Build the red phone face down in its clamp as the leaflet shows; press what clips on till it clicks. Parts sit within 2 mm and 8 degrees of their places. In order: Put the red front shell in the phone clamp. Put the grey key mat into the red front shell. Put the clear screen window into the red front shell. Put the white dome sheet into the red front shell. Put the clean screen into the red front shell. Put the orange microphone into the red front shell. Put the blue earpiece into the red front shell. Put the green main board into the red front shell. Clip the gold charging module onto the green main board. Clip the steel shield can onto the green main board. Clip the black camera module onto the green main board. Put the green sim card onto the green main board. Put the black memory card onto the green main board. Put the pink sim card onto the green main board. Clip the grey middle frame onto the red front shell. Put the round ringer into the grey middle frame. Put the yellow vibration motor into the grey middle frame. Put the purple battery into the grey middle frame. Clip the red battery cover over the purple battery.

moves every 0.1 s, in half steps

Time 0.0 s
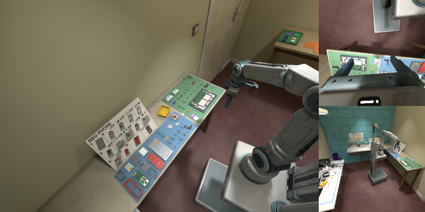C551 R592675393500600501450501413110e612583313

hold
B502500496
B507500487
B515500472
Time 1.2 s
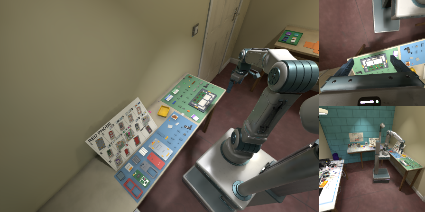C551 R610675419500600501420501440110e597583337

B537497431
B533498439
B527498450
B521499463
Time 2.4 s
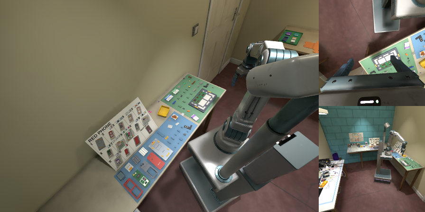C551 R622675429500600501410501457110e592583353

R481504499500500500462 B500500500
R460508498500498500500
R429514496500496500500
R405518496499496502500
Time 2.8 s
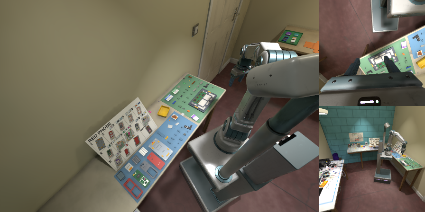C551 R611677428500600500410501456072e591583351

R385524492499494502500
R376526487500494500500
R372526482500494500500
R374526481500494500500
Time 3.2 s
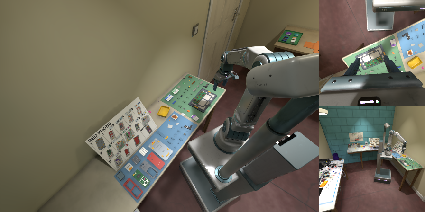C551 R586683425500600500412500452072e588583348

R376528477500494500500
R375530472499494502500
R376530463500492503500
R381530454500492503500
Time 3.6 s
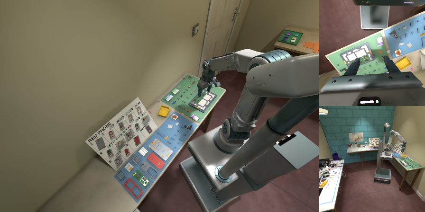C551 R560689419500600500415500448072e585583349

R385530444500492500500
R388530439500494500500
R394532431499494502500
R400530423499492502500
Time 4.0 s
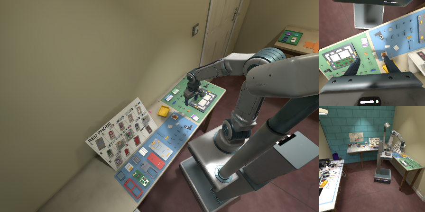C551 R537696405501600500417501444072e583583352

R405530417499492502500
R408532412499492502500
R413532408499494502500
R412532407500494500500e465512546
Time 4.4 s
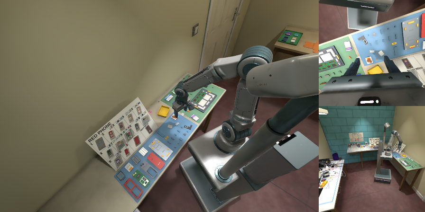C551 R518702387501600500420501440072e578584358

R412530407500492500500e453516552
R411532409499492502500e439522550
R414530407499492502500e429524537
R418532402499494502500e420528526
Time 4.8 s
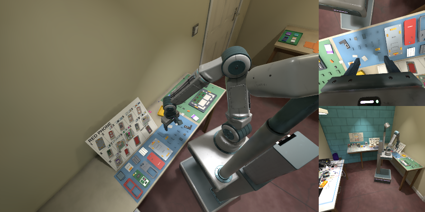C551 R502708370501600500423501436072e566589368

R422530400499494502500e416532514
R423530398500494500500e412536503
R425530399500494500500
R426530397499492502500
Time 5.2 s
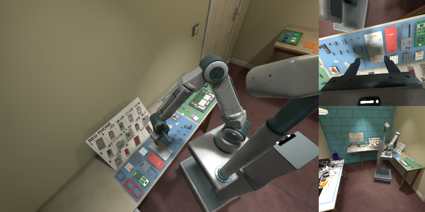C551 R484715346501600500427501432072e547596369

R426530397500492503500
R426530397500492503500
R424532396500494500500
R423530398500494500500
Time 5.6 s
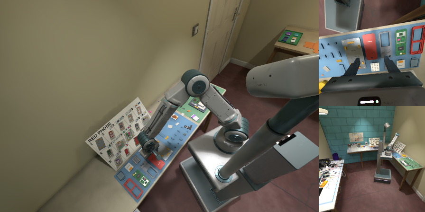C551 R470721327501600500430501429072e529606361

R426530397499494502500e422564454
R426530397499492502500
R425530399499492502500
R425530399499492502500
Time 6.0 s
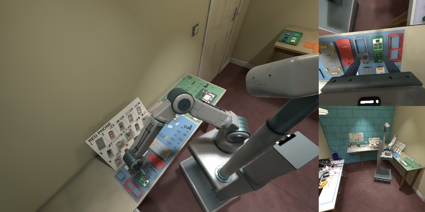C551 R453728303501600500434500425072e513620350

R433528405499494502500
R441526418500496500500
R460528446502496501500
R477530474
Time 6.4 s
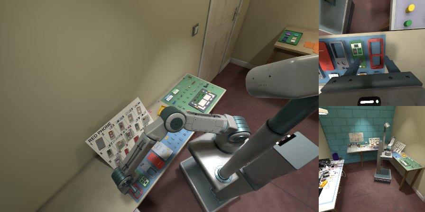C551 R442734288501600501437501423072e504635337

R493518493
R498506499
R500498500499500502500
hold
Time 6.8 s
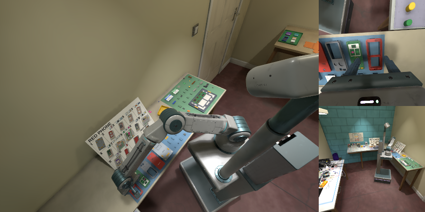C551 R442735287500600500437501422072e503637335

R500500500499500502490
R492514497
R487526493
R487532493
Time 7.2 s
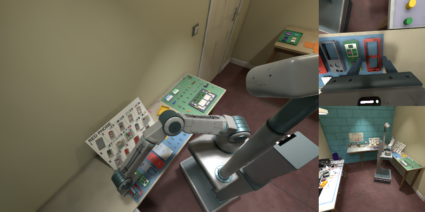C551 R440739287500600500437500422062e502639334

R492530497500502500500
R497526500
R500522500e492518504
R501512498e494512505
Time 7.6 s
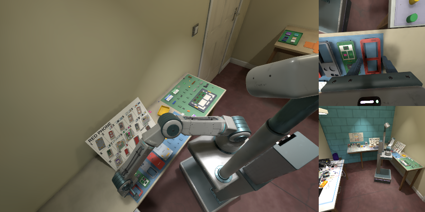C551 R439744286500600500436500423062e500643334

Re498504503
R500500500
hold
R500500500500500500487
hold
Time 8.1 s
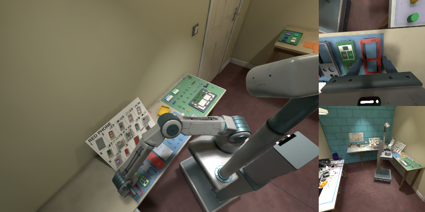C551 R439744286500600500436500423060e500644334

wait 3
R500498500500500500493
hold
hold
R502500501500500500504
R502498501
R502484501
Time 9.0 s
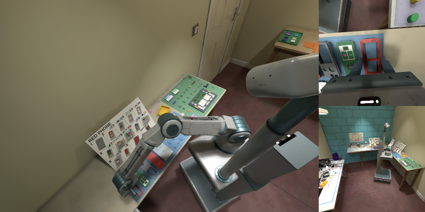C551 R439744286500600500436500423054e500644334

R502466504
R515446521
R530440541
R549456569
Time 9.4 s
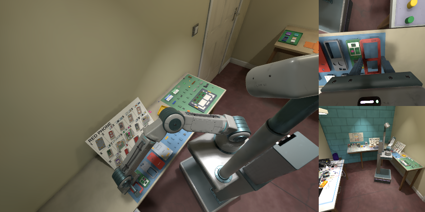C551 R442735290499600500436500423054e504635338

R563480590
R572496601500502497500
R572498601
R572500601e545450567
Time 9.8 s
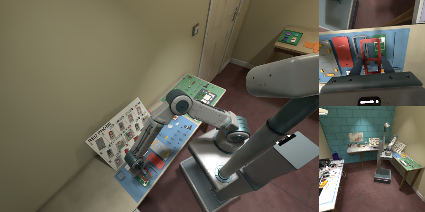C551 R454732307500600500436500423054e513621352

R572500601e549454565
R572500601500502500500e551456559
R572500599
R570500595
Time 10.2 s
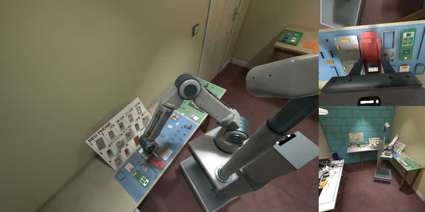C551 R469733328499600500435499424054e523611364

R563504590498502499500
R550518571497502500500
R535534547
R518540523
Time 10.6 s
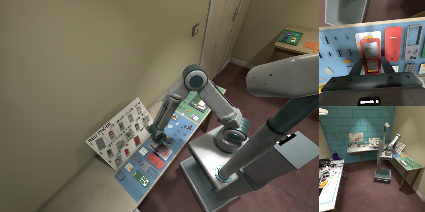C551 R481735345499600498434498424054e530608371

R506536509
R500522503
hold
hold
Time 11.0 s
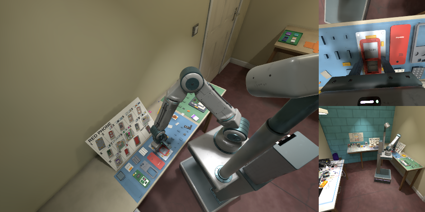C551 R482741347499600498435498424054e527610371

hold
R497506498503500500500
R495514496
R495518496
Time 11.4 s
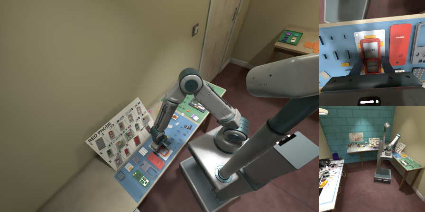C551 R482743346499600500434499424054e526611370

R500516500
R500510500500500500500
hold
hold
R500502500
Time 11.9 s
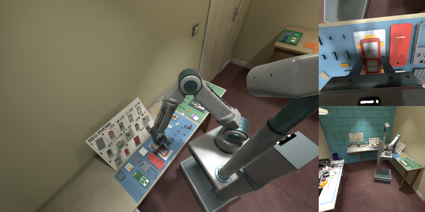C551 R482744346499600500434499424054e525612370

R500498500
R500496500
hold
hold
R500498500
R500500500501500498515
R500500500501500498506
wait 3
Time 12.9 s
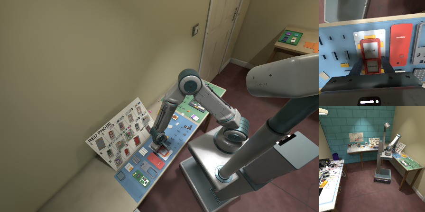C551 R482744346499600500434500424058e525612369

hold
hold
hold
R500484500
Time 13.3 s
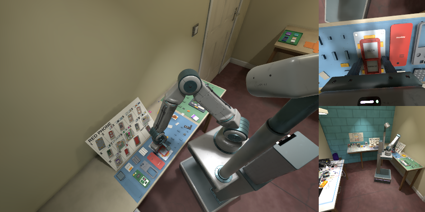C551 R482743346500600500434500424060e525612369

R494468498e519488511
R471460489499502502503
R443464476500504500500
R414478463500504500500
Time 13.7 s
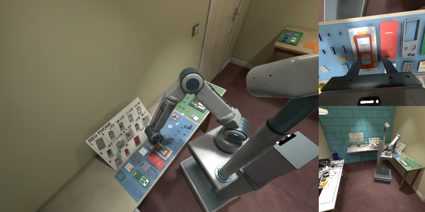C551 R473736343500600500433500426063e526611370

R398492454500504500500
R391500453500506500500
R391502453500506500500
R400502458500506500500e446562476
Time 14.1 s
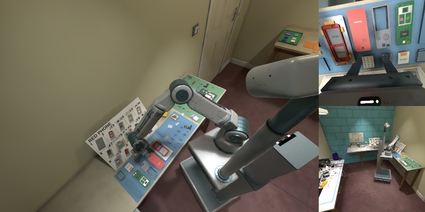C551 R454735335500600500431500428063e515621365

R415502464
R443508476
R469514485499502502500
R487510493
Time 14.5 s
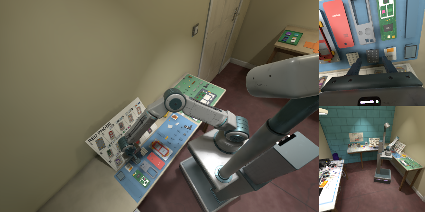C551 R440737329501600500429500430063e507631361

hold
hold
R502500501
hold
hold
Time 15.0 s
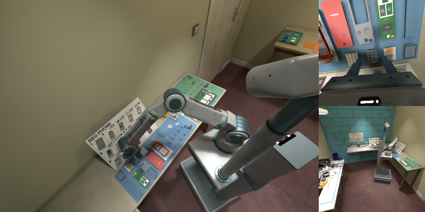C551 R440737329500600500429500430063e507631360

R499510502500500500488
R498522503
R499530502500502500500
R499528502
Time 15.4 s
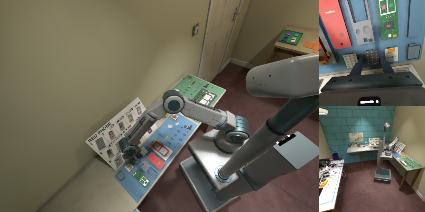C551 R440742329500600500428500430051e506634360

R498522499
R498518499
hold
hold
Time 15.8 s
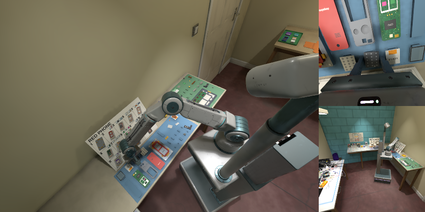C551 R440745329500600500428500430051e505636360

hold
hold
R500500500500500500491
hold
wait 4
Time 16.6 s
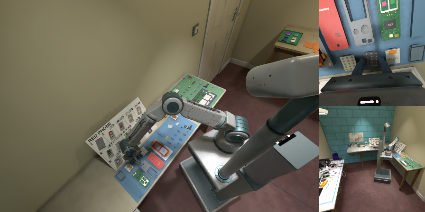C551 R440745329500600500428500430043e505636360

R502482501
R509464504
R539456511500498500500
R572462520500496500500
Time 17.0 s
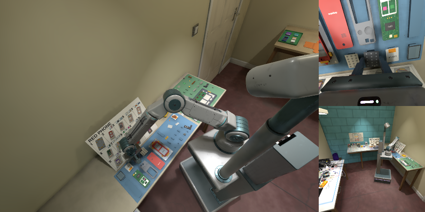C551 R443739330500600500429500430043e508630361

R601476528500494500500e555428530
R617490532500494500500e561430529
R626500534500494500500e561436524
R625500535501494498500
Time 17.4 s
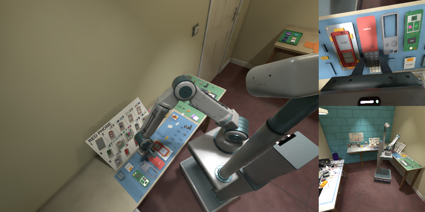C551 R465737336499600500432499427043e520616366

R617500532501494498500
R601504528
R566516518498498499500
R531526508
